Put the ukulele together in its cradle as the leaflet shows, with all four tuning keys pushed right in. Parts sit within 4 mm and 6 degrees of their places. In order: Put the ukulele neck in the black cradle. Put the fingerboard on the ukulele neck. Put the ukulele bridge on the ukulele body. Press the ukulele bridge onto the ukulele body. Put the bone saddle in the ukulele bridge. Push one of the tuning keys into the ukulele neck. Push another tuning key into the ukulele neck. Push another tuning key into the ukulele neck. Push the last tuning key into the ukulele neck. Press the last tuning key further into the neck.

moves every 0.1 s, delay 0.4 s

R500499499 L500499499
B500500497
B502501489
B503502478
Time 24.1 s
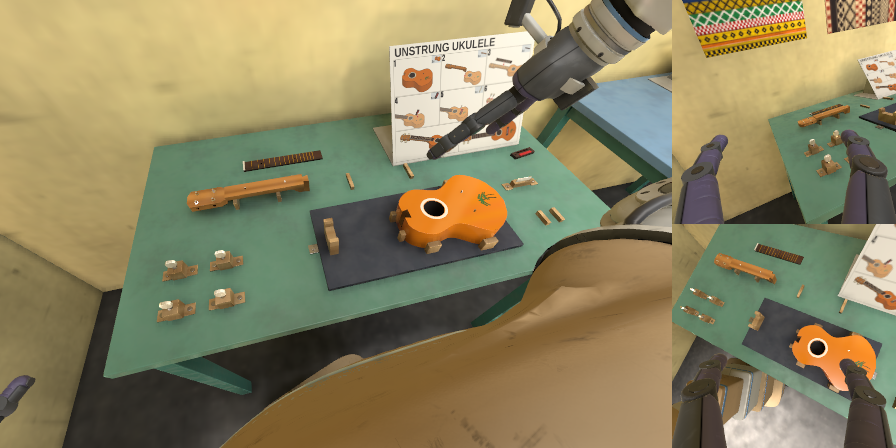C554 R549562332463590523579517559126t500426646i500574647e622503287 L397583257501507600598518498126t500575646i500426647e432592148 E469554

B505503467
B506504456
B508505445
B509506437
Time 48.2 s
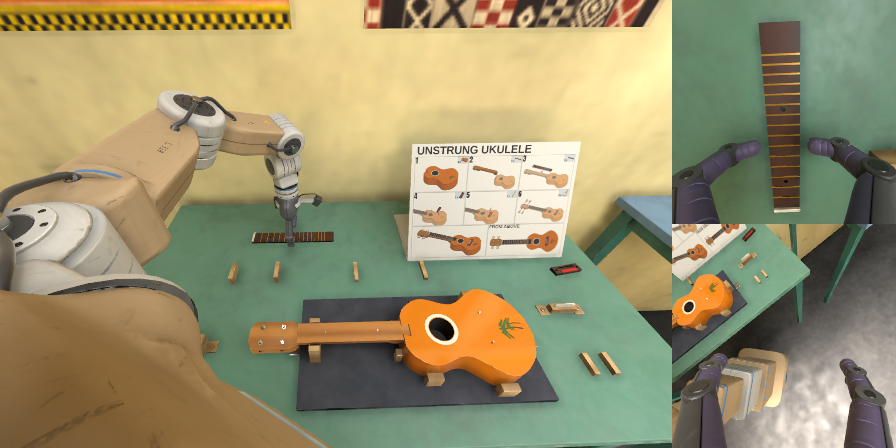C543 R611566209512590542578517440126t500426646i500574647e586507126 L470641391499600500503500400047t500532630i500469630e444546351 E543542

L500503499
L500503499
L500503499
hold
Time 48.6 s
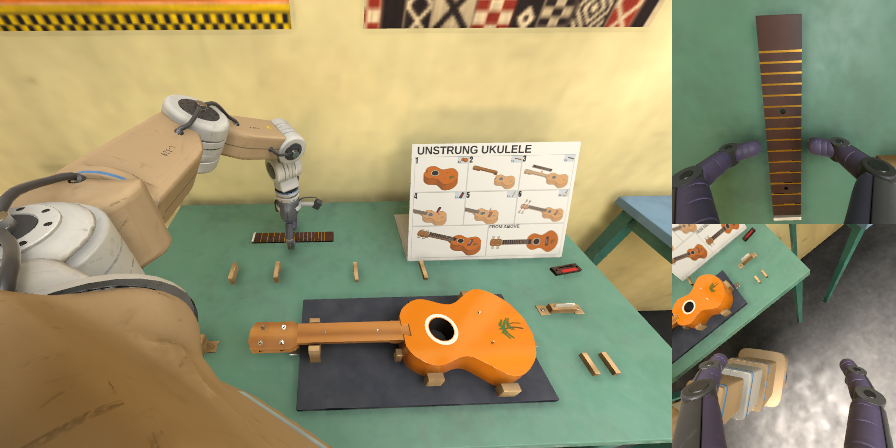C543 R611566209512590542578517440126t500426646i500574647e586507126 L469644391499600500503500400047t500532630i500469630e445547350 E543542

L500498499
hold
hold
hold
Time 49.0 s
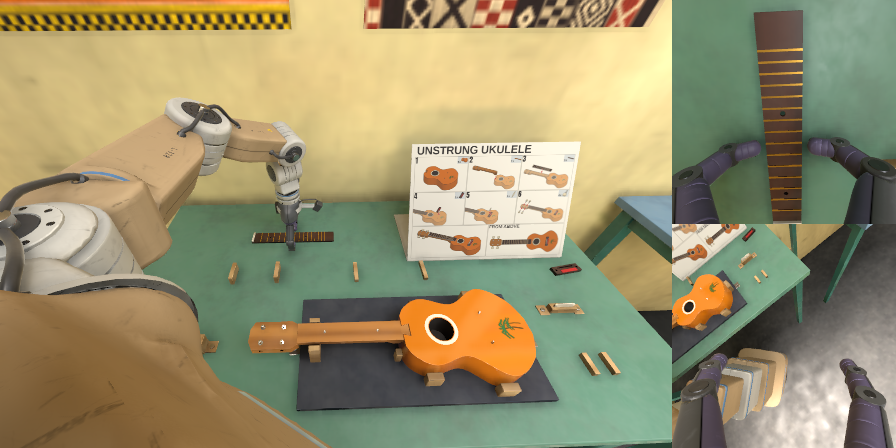C543 R611566209512590542578517440126t500426646i500574647e586507126 L470645391499600500503500400047t500532630i500468630e446548351 E543542

hold
hold
Lt500496500i500505500
hold
Li500505500
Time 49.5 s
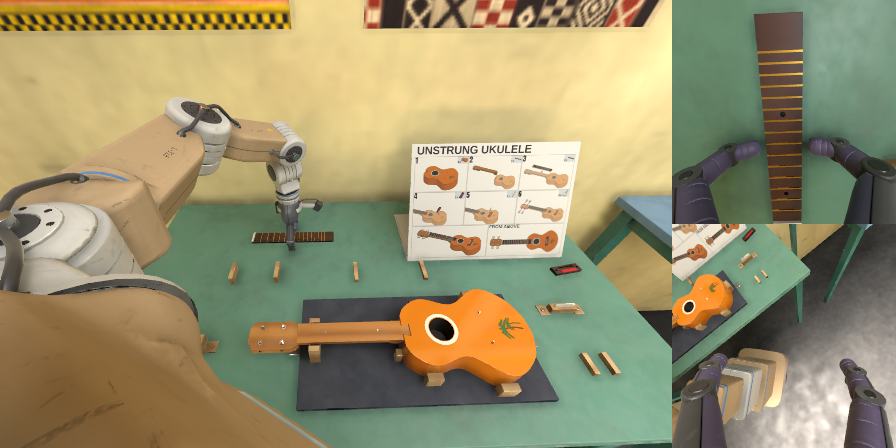C543 R611566209512590542578517440126t500426646i500574647e586507126 L470645391499600500503500400047t500532630i500468630e446548351 E543542

Lt500494500i500505500
Li500505500
Li500505500
Lt500502500i500501500
Lt500500499i500504499
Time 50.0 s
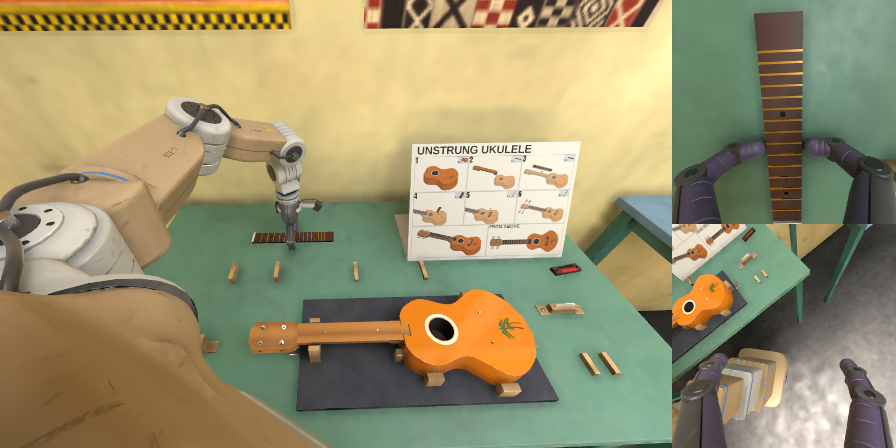C543 R611566209512590542578517440126t500426646i500574647e586507126 L470645391499600500503500400039t500528630i500473630e446548350 E543542

L499500499t500498498i500505498
Lt500496498i500506498
L500499499t500496499
hold
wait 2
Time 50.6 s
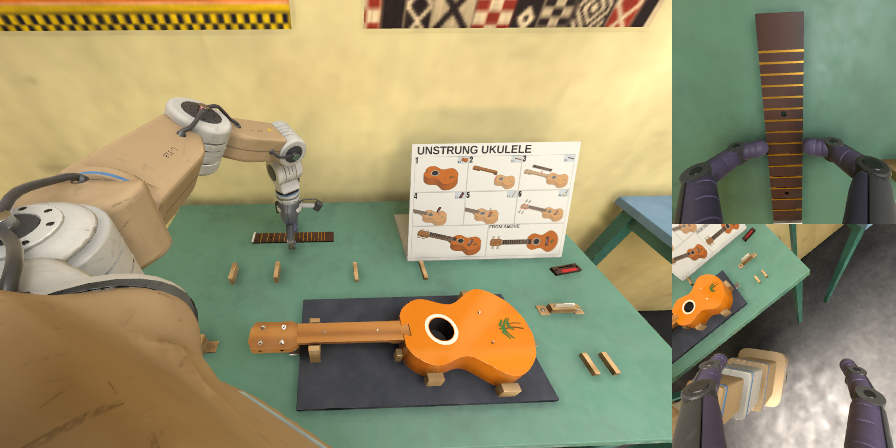C543 R611566209512590542578517440126t500426646i500574647e586507126 L470645391499600500503500400033t500526630i500476630e446548350 E543542

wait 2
L499494499
L499489499
L499482499
L500478499
L499480499
L499484498
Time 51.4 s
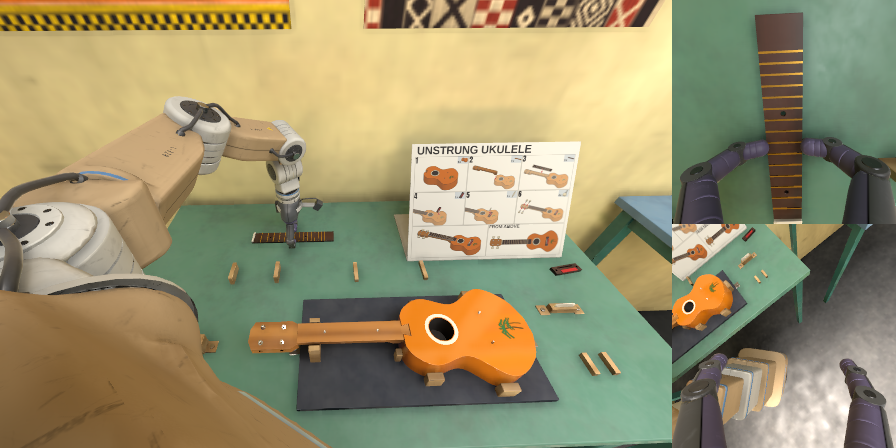C543 R611566209512590541578517440126t500426646i500574647e586507126 L470643391499600500503500400031t500525630i500477630e445547350 E543542

L500491499
L500496499
hold
hold
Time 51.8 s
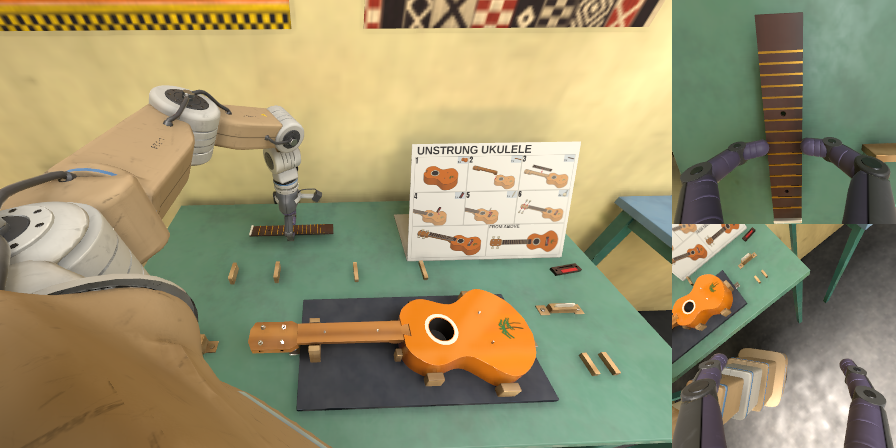C543 R611566209512590542578517440126t500426646i500574647e586507126 L470637391500600501503501400031t500525630i500477630e443544351 E543542

hold
hold
hold
L499498499
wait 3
R499497499e494490502 L500496499
R499491499e492481502 L500490499e500501499
R499482498e498480501 L500482499e499499499
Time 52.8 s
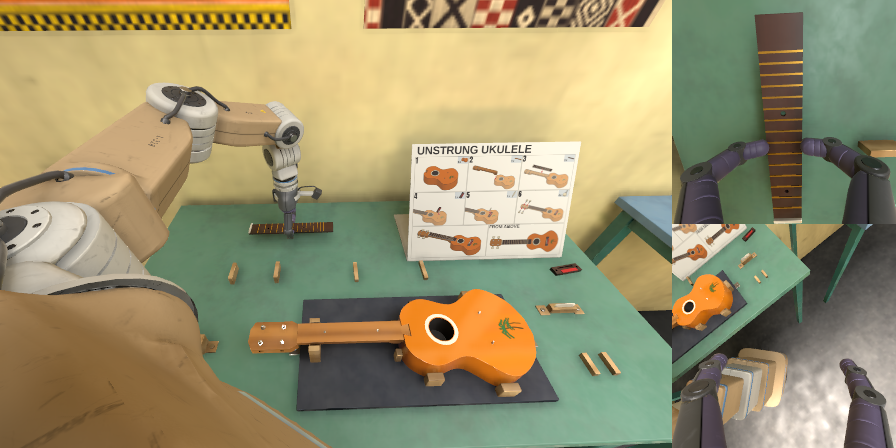C543 R611566209512590542578517440126t500426646i500574647e586507126 L470635391499600500503500400031t500525630i500477630e443543350 E543542

R500475498e505482500 L498475498e499494499
R500472499e507483501 L499472498e500489499
R500476499e507484501 L500475499e502489499
R500480498e507485501 L500479499e503489499
R499480499e507484501 L500479499e503488499
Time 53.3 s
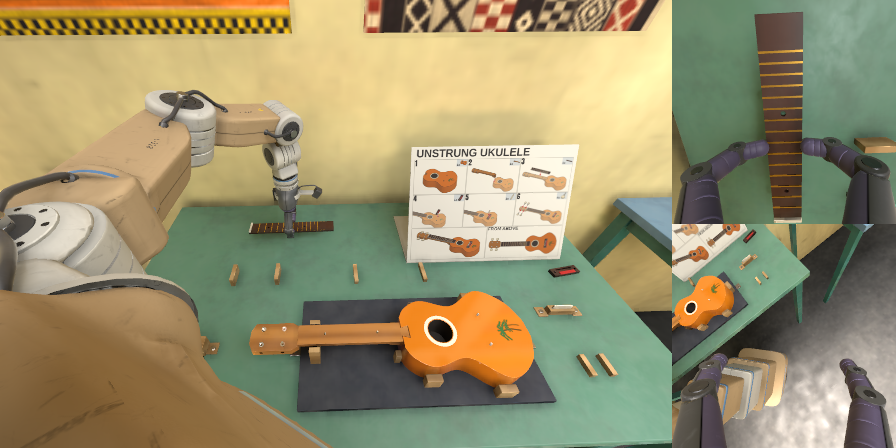C543 R611566209512590541578517440126t500426646i500574647e583505126 L470635391500600500503500400031t500525630i500477630e442546350 E543543

R499480499e507484501 L500480498e503487499
R499486499e510488501 L499485498e504488499
R500493498e509495501 Le503493499
L500498499
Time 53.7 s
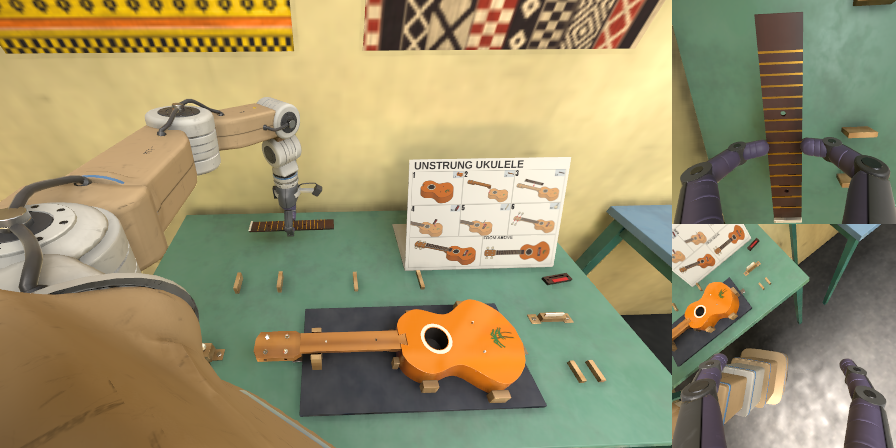C543 R611565210512590542578517440126t500426646i500574647e586507127 L470633392499600500503500400031t500525630i500477630e442549350 E543543

hold
hold
R499498499
B500499501
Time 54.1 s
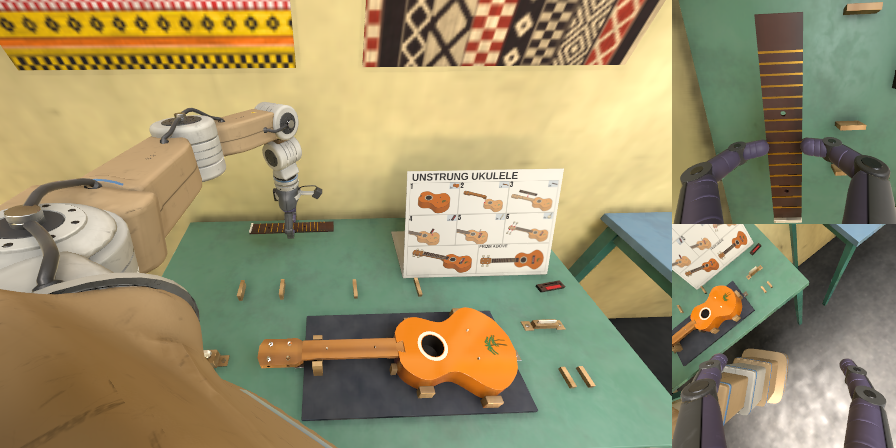C543 R611567210512590542578517440126t500426646i500574647e589510127 L470636392499600500503500400031t500525630i500477630e443553350 E543542

B501496506
B503491515
B504485525
B506479534
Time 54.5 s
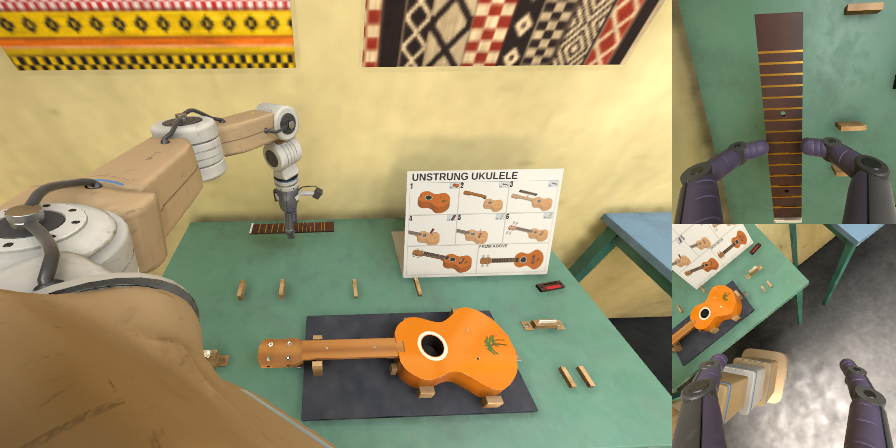C543 R611567210512590542578517440126t500426646i500574647e589510127 L470635392499600500503500400031t500525630i500477630e443553350 E543542

B508474543
B510468553
B511464559
B513460565
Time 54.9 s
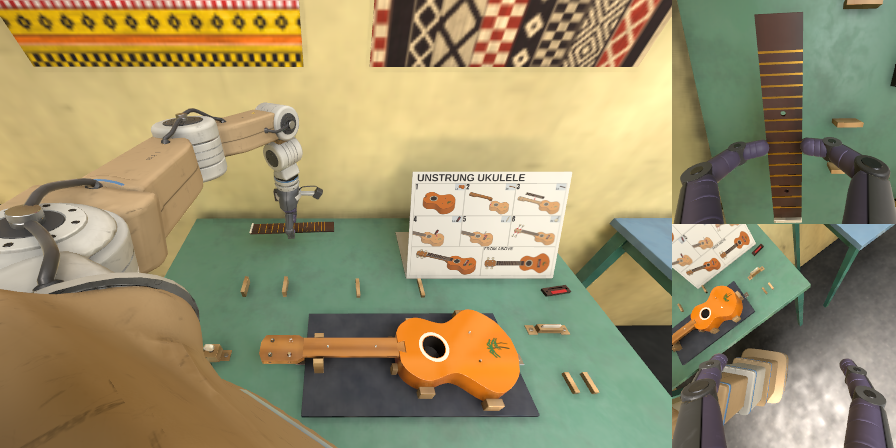C543 R611566210512590541578517440126t500426646i500574647e590510126 L470636392499600500503500400031t500525630i500477630e444553349 E543542

B514456573
B515453578
B516452580
B517450583
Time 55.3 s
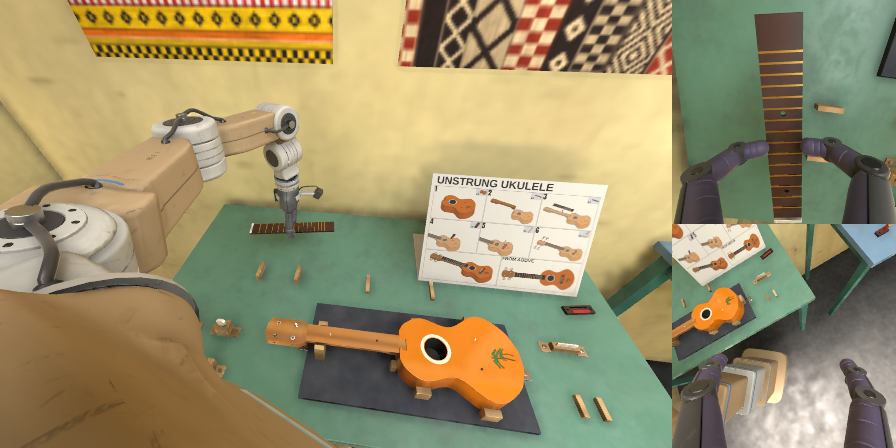C543 R611567210512590541578517440126t500426646i500574647e590510127 L470635392499600500503500400031t500525630i500477630e443553350 E543542

B518448586
B518449585
B518450584
B516452580
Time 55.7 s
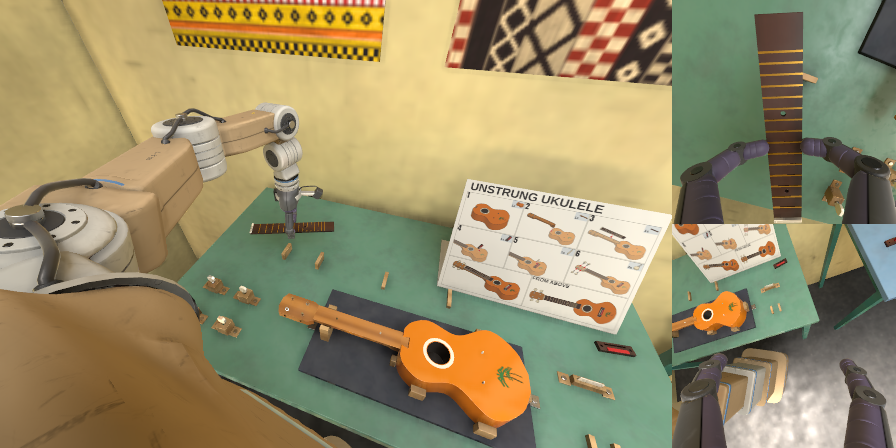C543 R611567210512590541578517440126t500426646i500574647e590510127 L470635392499600500503500400031t500525630i500477630e443553350 E543542

Li500506498 B516452579
B515456573
B513460566
B512463561
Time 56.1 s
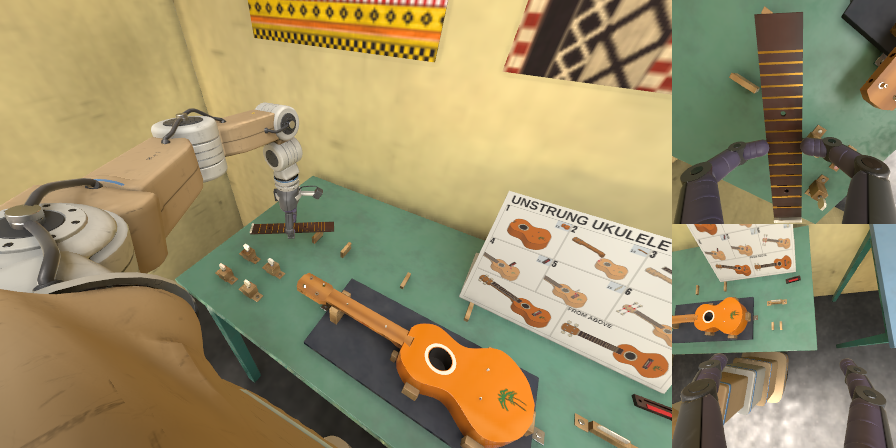C543 R611567210512590541578517440126t500426646i500574647e589510128 L470635392499600500503500400031t500525630i500477630e443553350 E543543

B510468553
B508472546
B506478536
B505483527
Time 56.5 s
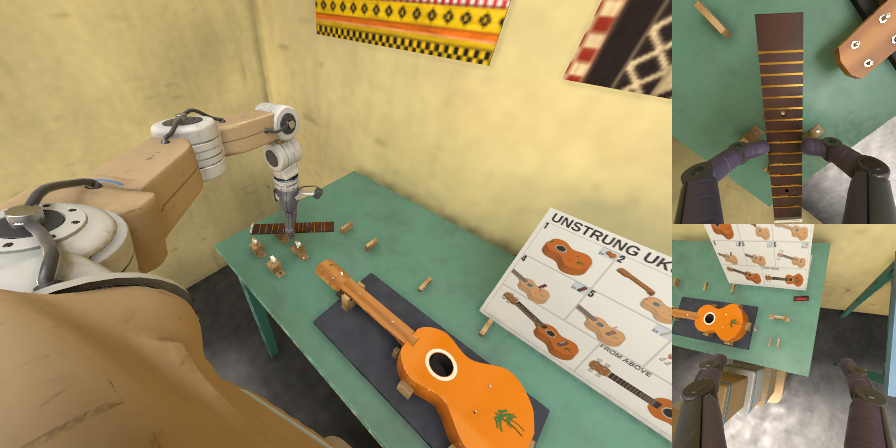C543 R611567210512590541578517440126t500426646i500574647e589510127 L470635392499600500503500400031t500525630i500477630e443553350 E543543

B503490516
B501496507
hold
hold
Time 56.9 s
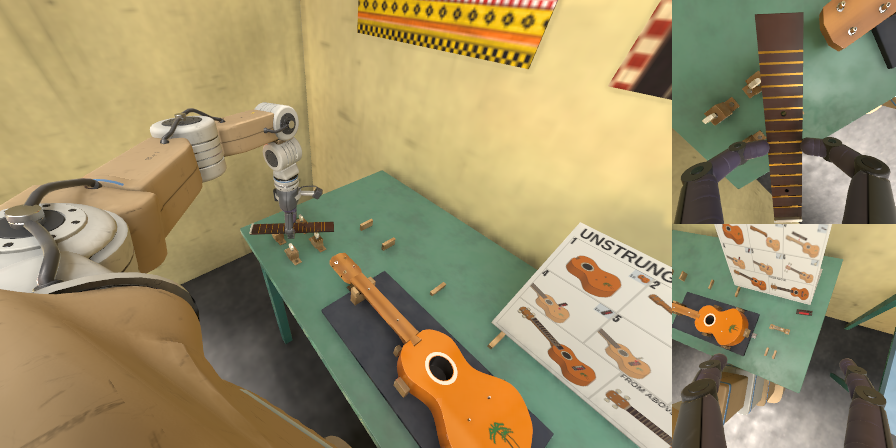C543 R611567210512590542578517440126t500426646i500574647e589510127 L470635392499600500503500400031t500525630i500477630e442553350 E543542

hold
hold
hold
L506480494500503500500
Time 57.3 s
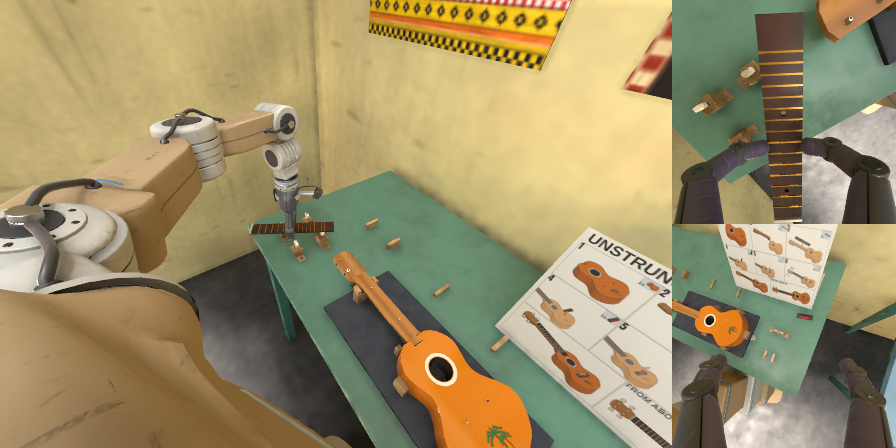C543 R611567210512590542578517440126t500426646i500574647e589510127 L470635392499600500503500400031t500525630i500477630e442553350 E543542

L512463488500506500500
L522459477500511500500
L532465467500516500500
L540475460500520500500e511470500
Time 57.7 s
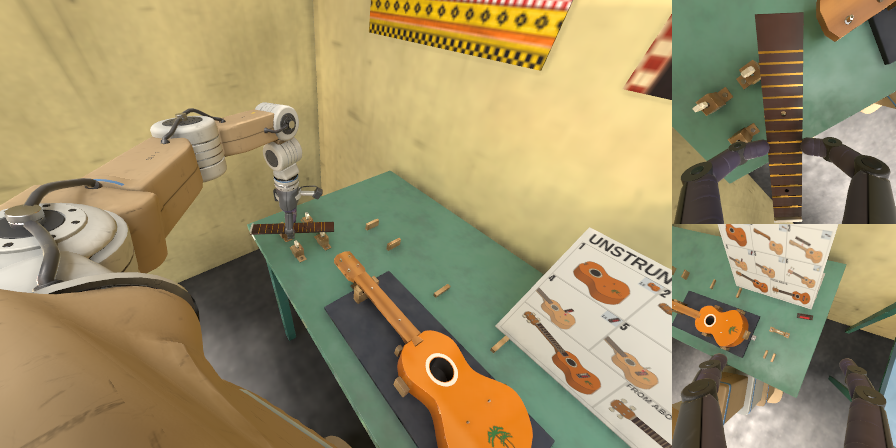C543 R611567210512590542578517440126t500426646i500574647e589510127 L470635392499600500503500400031t500525630i500477630e443553350 E543542

L545484457500522500500e520470500
L545493457499522501500e529475500
L545497456499522501500e535483499
L546502456499522500500e538492498
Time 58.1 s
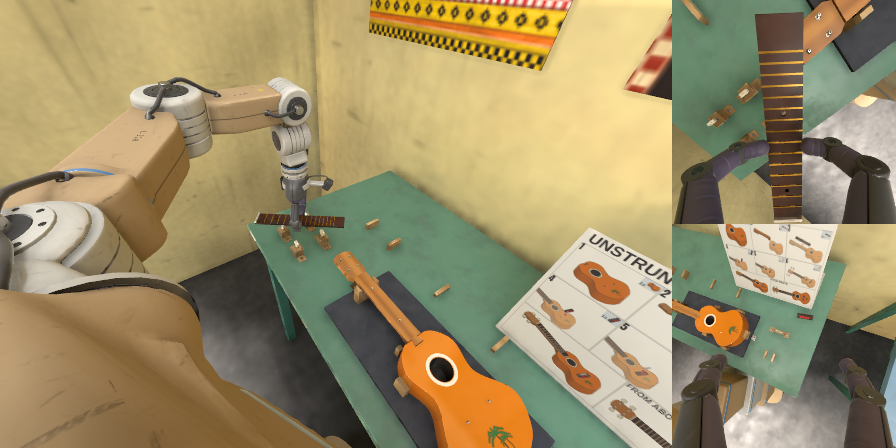C543 R611567210512590541578517440126t500426646i500574647e589510127 L479621384500600501488501401031t500525630i500477630e441540350 E543542

L545506456499522500500e539499497
L546510457499522499500e543504495
L544515458499522499500e546509492
L542522460500521499500e546511489
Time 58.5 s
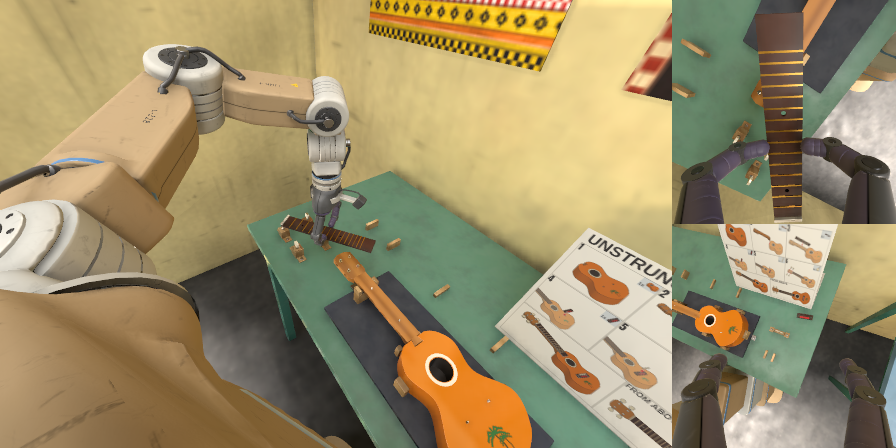C543 R611567210512590541578517440126t500426646i500574647e589510127 L498618366499600502458501409031t500525630i500477630e451530350 E543542

L538527464500519499500e543516487
L529530472500515500500e536523488
L519532480500510500500
L510530489500506499500
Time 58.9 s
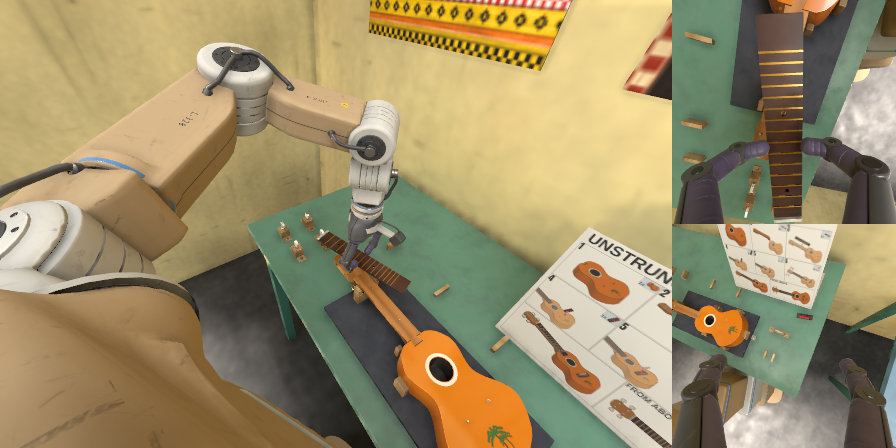C543 R611567210512590541578517440126t500426646i500574647e589510127 L517622349499600501432500427031t500525630i500477630e469531348 E543543

L505526494
L501514498500501499500
hold
hold
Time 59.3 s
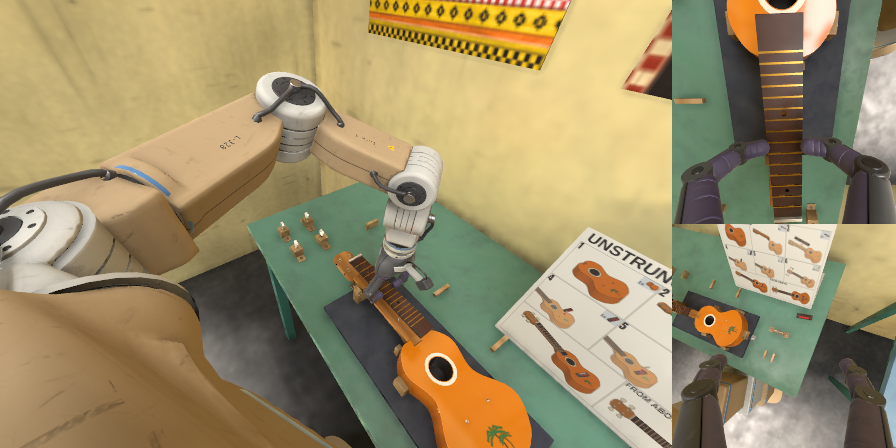C543 R611567210512590542578517440126t500426646i500574647e588510127 L530635337499600502417500444031t500525630i500477630e484539343 E543542

L499499500
hold
hold
hold
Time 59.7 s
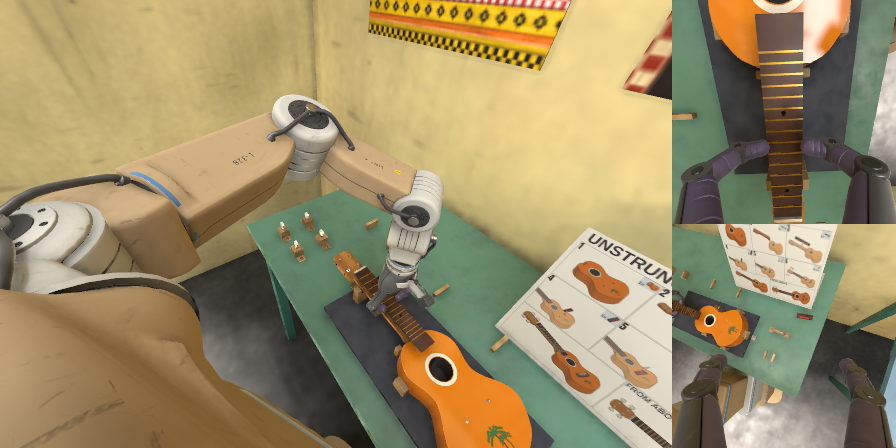C543 R611567210512590542578517440126t500426646i500574647e589510127 L532642335499600501416500446031t500525630i500477630e487544341 E543542

hold
L497499501
hold
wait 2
L499501500
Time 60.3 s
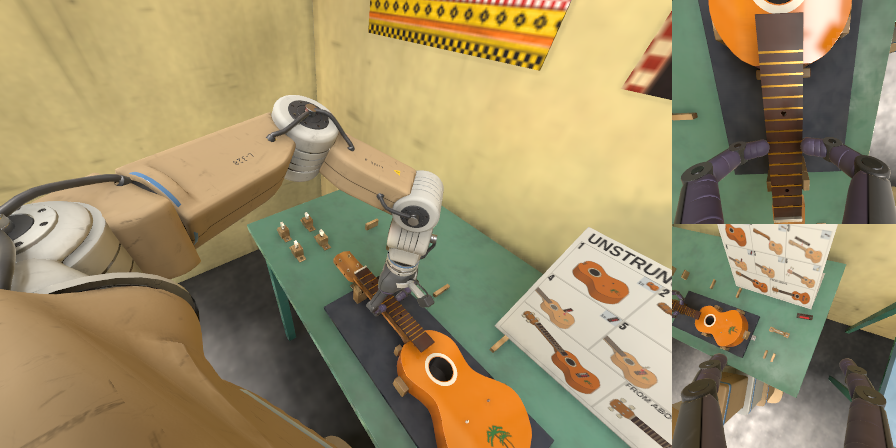C543 R611567210512590542578517440126t500426646i500574647e589510127 L532642335500600501416500446031t500525630i500477630e487545341 E543542

L499504499500500501500
L499505499
L499505500
L499505500
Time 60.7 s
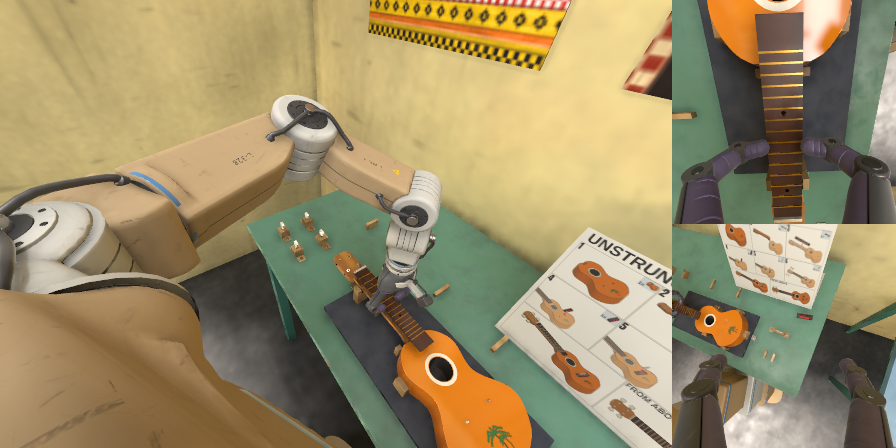C543 R611567210512590542578517440126t500426646i500574647e589510127 L532643335500600501416500446031t500525630i500477630e487545342 E543542

L498505500
hold
hold
hold
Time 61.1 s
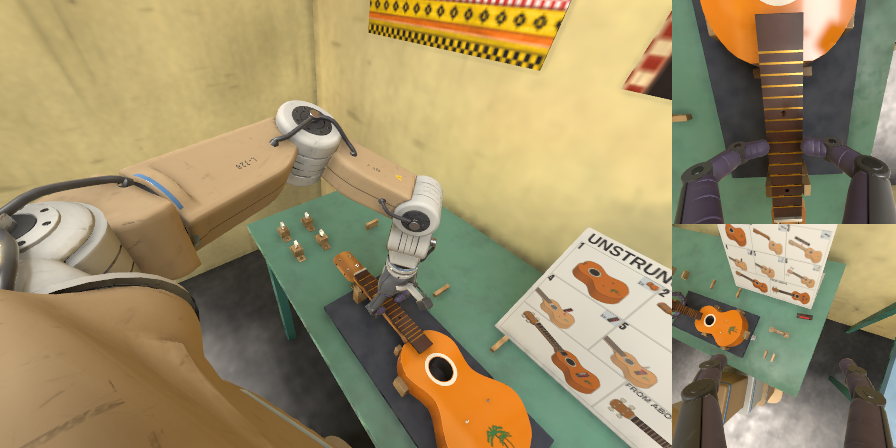C543 R611567210512590542578517440126t500426646i500574647e589510127 L532645335498600501416499446031t500525630i500477630e488546341 E543542

R507502508506503502500t500512500i500488500 Lt500498500i500503499
R516506516512505504500 Lt500500499i500501500
R524516522515508505500t500511500i500489500 Lt500502500i500498500
R527525524515510505500t500507499i500490499 Lt500505500i500495500
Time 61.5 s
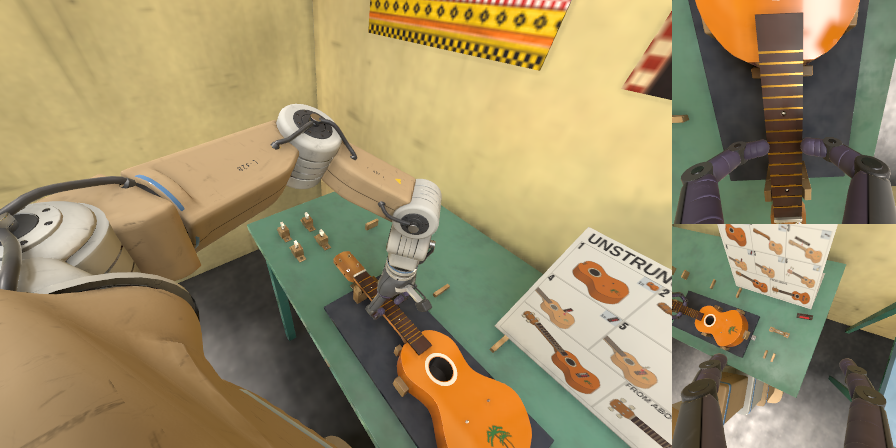C543 R611567210512590542578517440126t500426646i500574647e589510127 L532646335499600501416499446031t500525630i500477630e488547341 E543542

R527534526514511505500t500506500i500489500 L499499500t500507501i500491500
R526539525511511505500t500506500i500489500 Lt500505500
R524544524507512504500t500506500i500488500
R522547523503511503500t500507500i500489500 Li500498500
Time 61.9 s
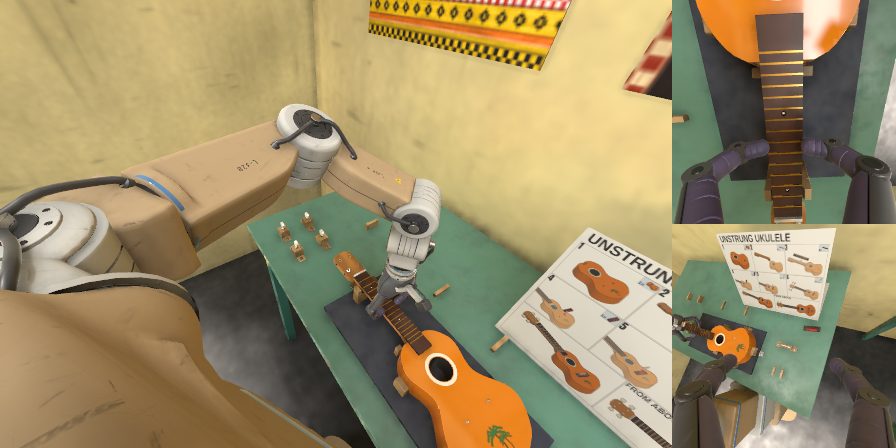C543 R619572217511583555571532438106t500438646i500561647e594519127 L532646335499600501416500446033t500526630i500477631e488547341 E543542

R520550522500510503500t500507500i500489500
R517552522497509502500t500508500i500488500
R513552521494508500500t500508500i500488500
R511552521491506499500t500508500i500488500 L498497499
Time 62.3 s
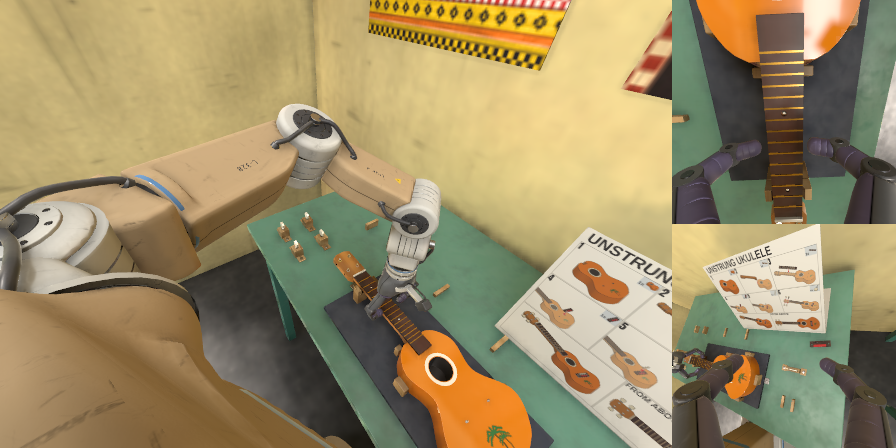C543 R630589228513576563558545433085t500446646i500548647e602530130 L532646335499600501416500446046t500532630i500469631e488547341 E543542

R509554520488505498500t500508500i500488500 L498490500
R506554519487503496500t500510500i500495500 L499482500
R505554518485501493500t500512500i500494500 L499472499
R504554517483500491500t500512500i500496500 L498463499500498500500
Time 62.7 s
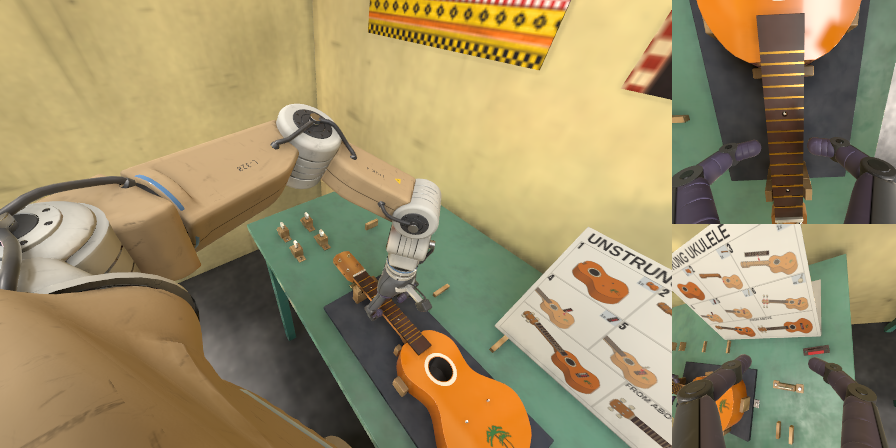C543 R637611237518580557549543424062t500455646i500534647e613547142 L532646335499600501416500446047t500532630i500469631e487547341 E543542

R503547515484498490500t500505500i500498500 L500459498498492494500
R503541513485497489500t500506498i500488497 L502460498496484487500e469480514
R502531509488497490500t500505500i500499500 L502468501495477481500
R501521506493498493500t500506499i500492498 L503477504495475479500
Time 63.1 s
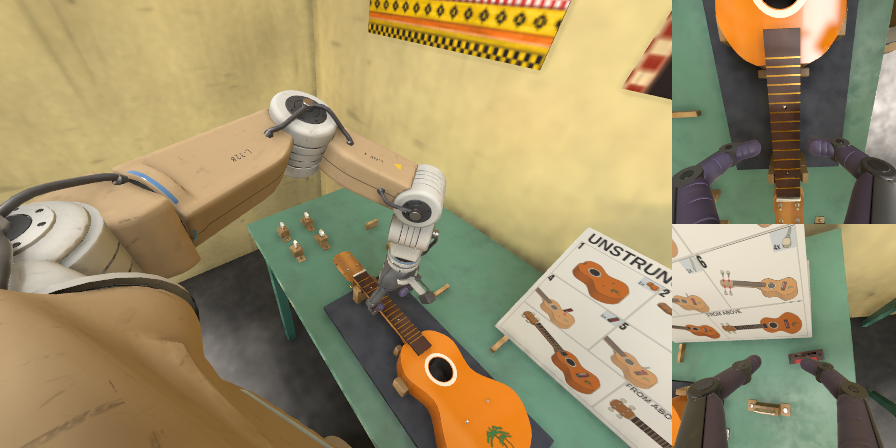C543 R641634244524588541549525417042t500468646i500526647e617565160 L532638335499600502416500446047t500532630i500469631e486543341 E543542

R500512502496499496500t500502501i500504501 L503482507495474478500
R500503500 L502485509495476479500
L500488509496481482500e460522504
L500489508496484485500e466538501
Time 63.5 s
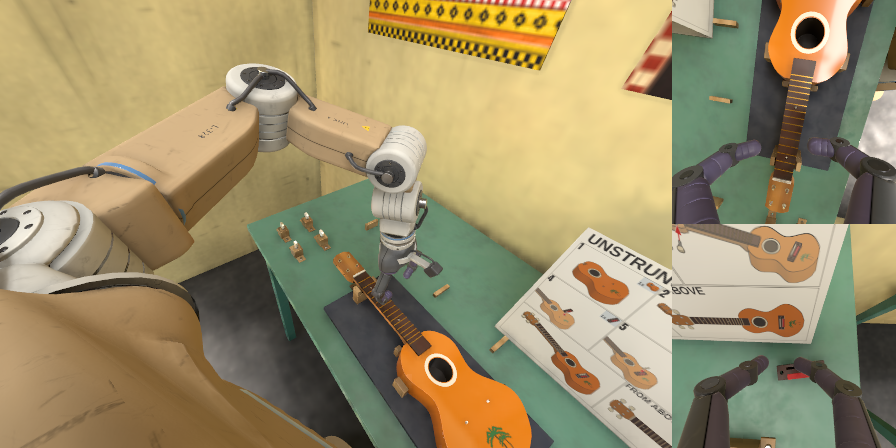C543 R644652248534591524554502416027t500476646i500520646e616576177 L534623335523597499437514424047t500532630i500469631e469536348 E543542

L499490509497486488500e473547497
L497492510498487489500e476549493
L496490512498487488500e477545489
L494489514497485487500e476546485
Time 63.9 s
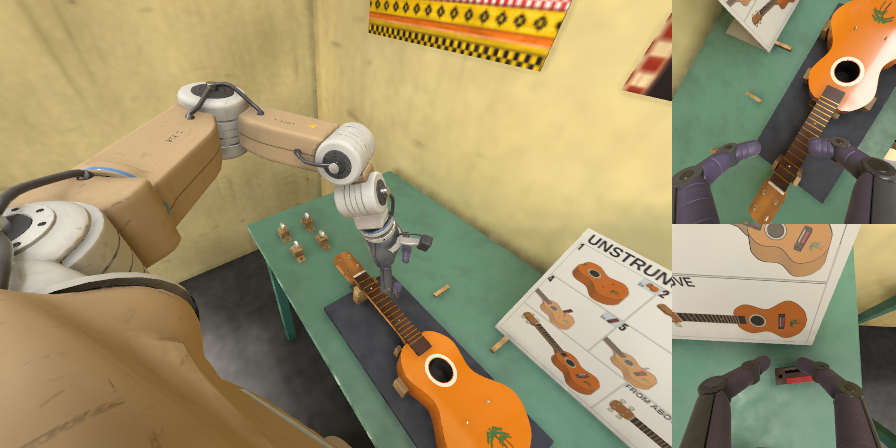C543 R644653248535591523555500416029t500476646i500522646e616577178 L536618339545589504464522409047t500532630i500469631e456542351 E543542

L491486518497482484500e474546479
L488484523497479482500e468541476
L481483529496475479500e457527475
L477482532495474478500e449513475
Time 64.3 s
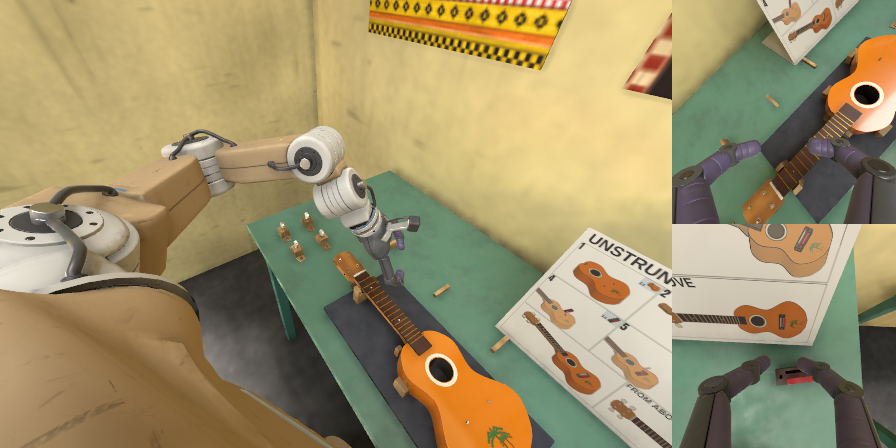C543 R644652248536591523554500416029t500476646i500522647e616577178 L535613344558581510487522403047t500532630i500469631e444560348 E543542

L475485531496476479500e451504475
L476489527497479481500
L480497521498484486500
L486502514499489490500
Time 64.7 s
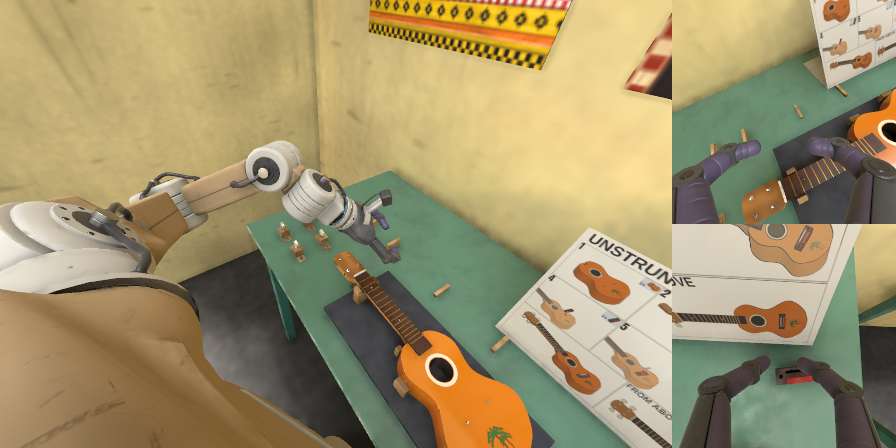C543 R644652248535591523555500416029t500476646i500522647e616577178 L530606355571565527523515404047t500532630i500469631e430575339 E543543

L493503506
L497501501
hold
hold
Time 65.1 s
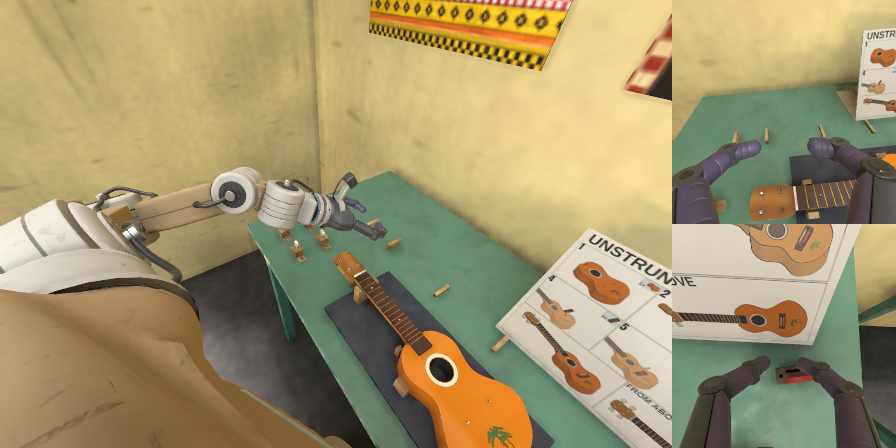C543 R644653249536591523555500416029t500476646i500522647e617577179 L520604367575549545551501414047t500532630i500469631e411576329 E543542

hold
hold
R499498499 L500498498
L501498497
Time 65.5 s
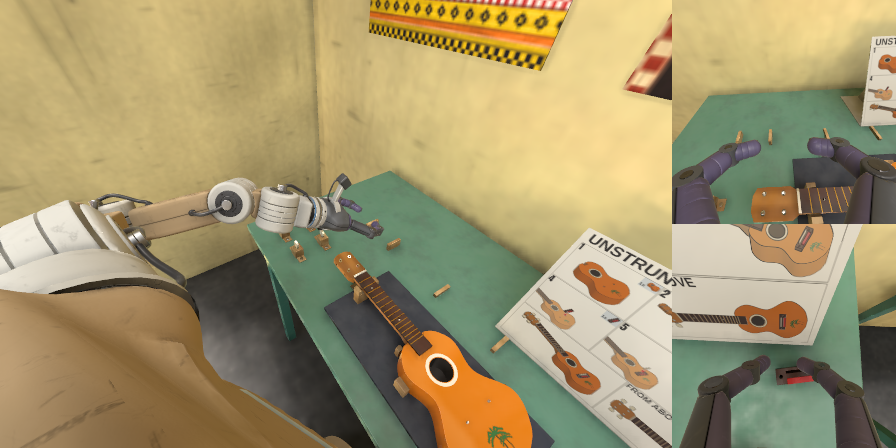C543 R644653249536591523555500416029t500476646i500522647e617577179 L520604368575548546552500415047t500532630i500469631e410577327 E543542

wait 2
L499499499
hold
R500499499
R500502499
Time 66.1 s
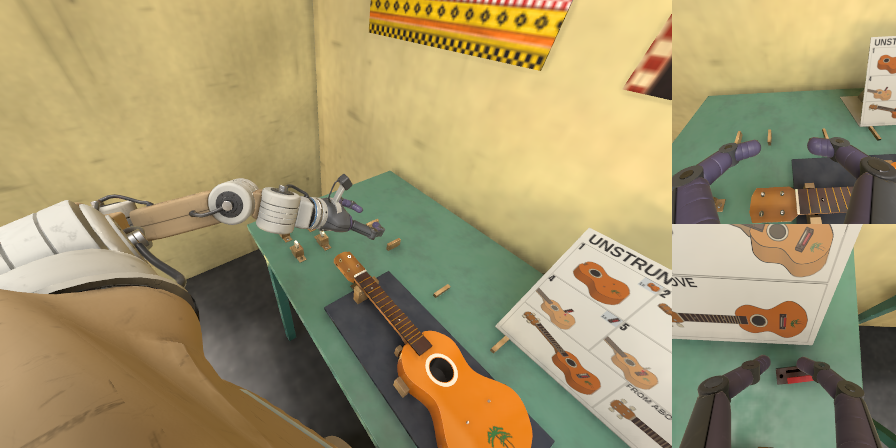C543 R644652249536591523554500416029t500476646i500522647e617577179 L520604367575548546552500415047t500532630i500469631e411577327 E543542

R500504499
R500505500
R501504500
R501504499501501500500
R501504499
R501504499
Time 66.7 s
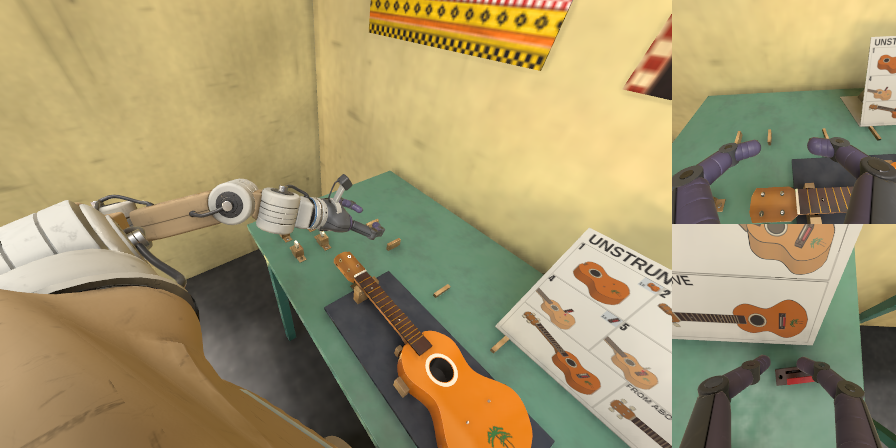C543 R644654249536591523554500416029t500476646i500522647e616577179 L520604367575548546552500415047t500532630i500469631e411577327 E543542

R501504500
R501505499
R501505499
R500504500
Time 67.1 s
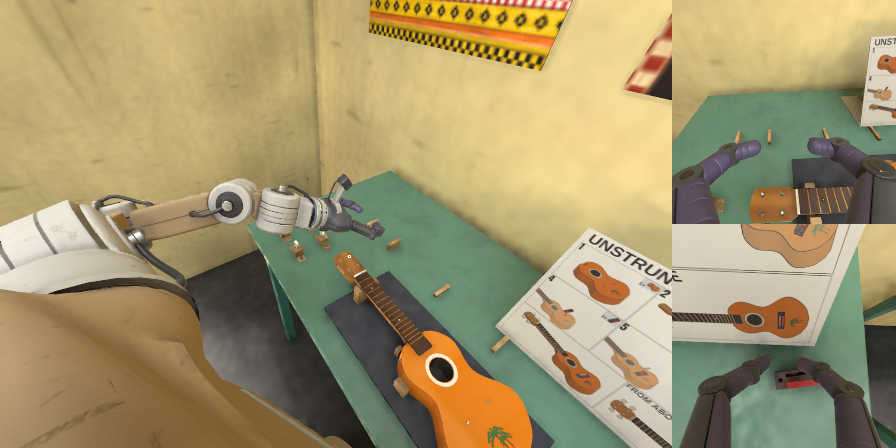C543 R645656249536591523554500416029t500476646i500522647e616578179 L520604367575548546552500415047t500532630i500469631e411577327 E543542

R500504500
R500504499
R499503499
R499502500
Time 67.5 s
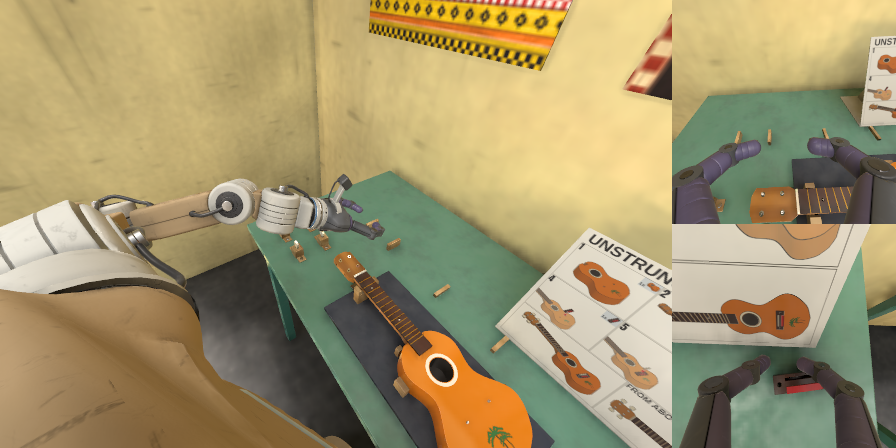C543 R646659249536591523554500416029t500476646i500522647e615579179 L520604367575548546552500415047t500532630i500469631e411577327 E543542

R499499499
hold
hold
hold
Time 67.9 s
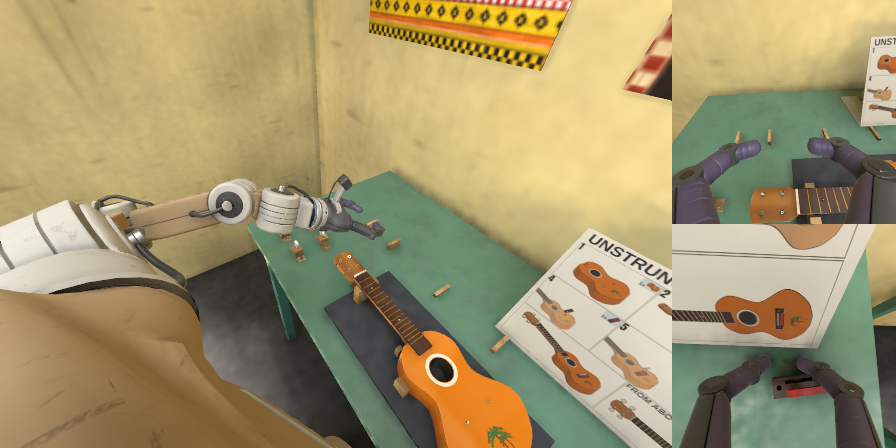C543 R646660249536591523554500416029t500477646i500523646e615579179 L520604367575548546552500415047t500532630i500469631e411577327 E543542

R500499499
hold
R499498498
R496498496
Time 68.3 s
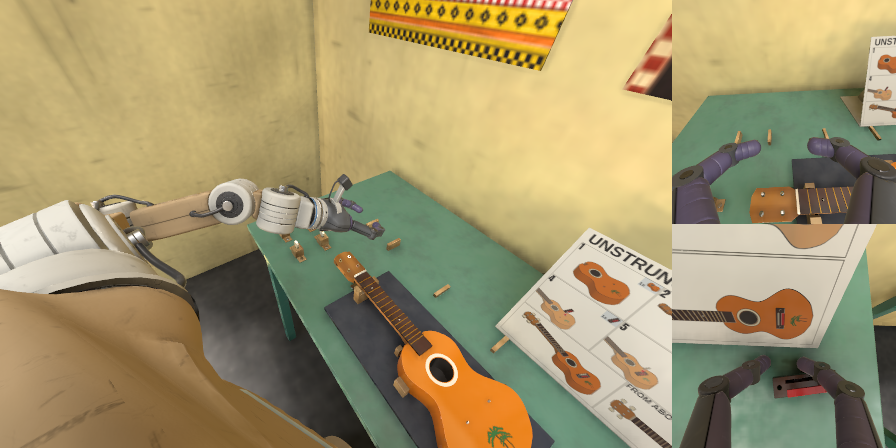C543 R646660249536591523554500416029t500477646i500523646e615579179 L520604367575548546552500415047t500532630i500469631e411577327 E543542

R493498494
R492498493
R492498492
R492498492
R493499493
R494499495
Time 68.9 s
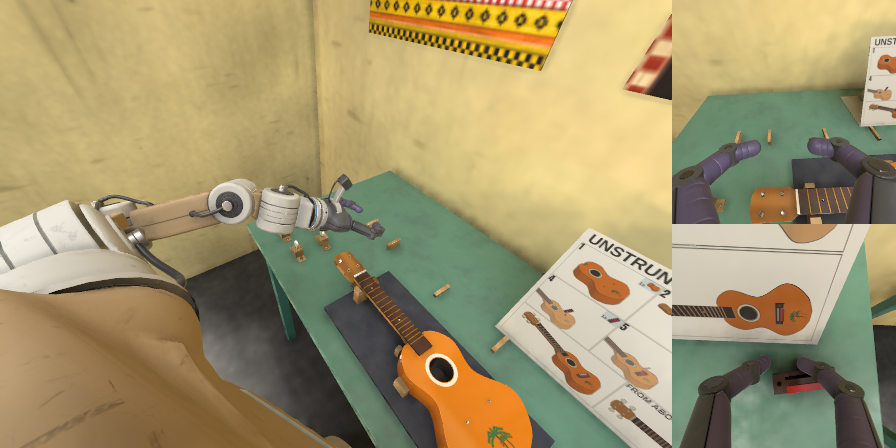C543 R644660248536591523554500416030t500476646i500523647e615579178 L520604367575548546552500415047t500532630i500469631e411577327 E543542

R496495496
R496486496
R497481497
R497481497
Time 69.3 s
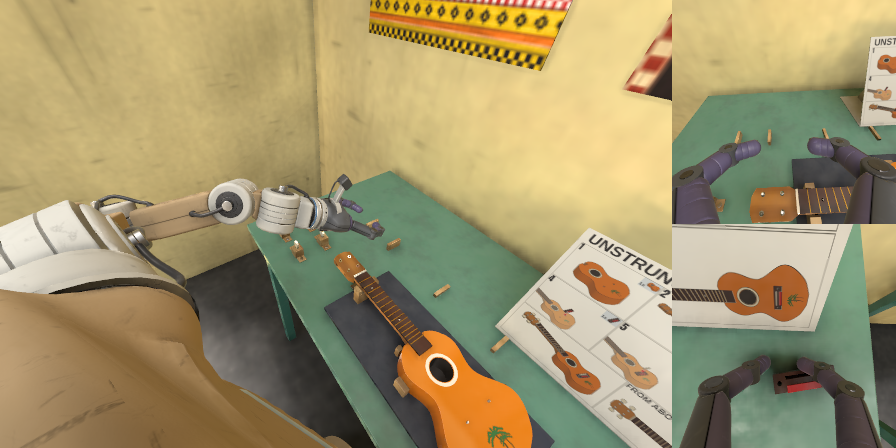C543 R641660245536590523554500416030t500476646i500523647e615579175 L520604367575548546552500415047t500532630i500469631e411577327 E543542

R498487498
R499493499
hold
hold
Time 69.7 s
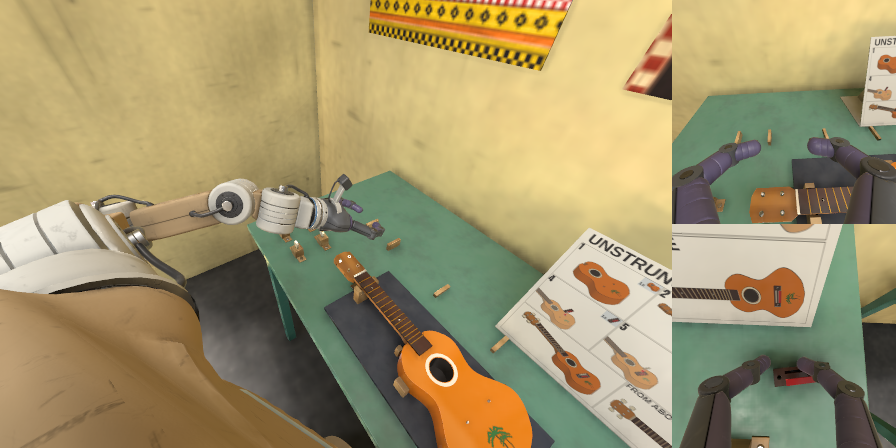C543 R640655244536590523554500416030t500476646i500523647e616578173 L520604368575548546552500415047t500532630i500469631e411577327 E543542

R499497499 L499497499
R499490499e502489502 L499490499e503500497
R499482500e503479503 L499482499e505496494
R500475500e503472503 L499475499e506490495
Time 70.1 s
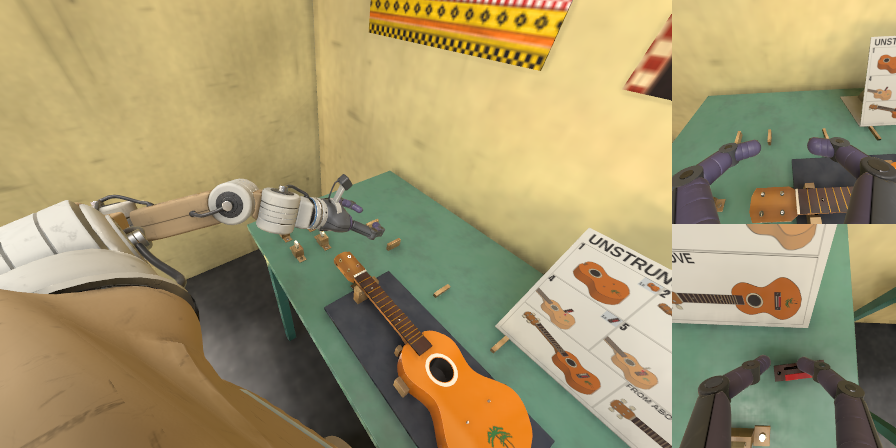C543 R639652244536590523554500416030t500476646i500523647e616576173 L520604367575548546552500415047t500532630i500469631e411577327 E543542

R500473499e503472503 L499473499e506487497
R499473498e503473502 L500474499e506488497
R499478499e502476502 L500478499e506490495
R499487499e500482502 L499487499e506496491
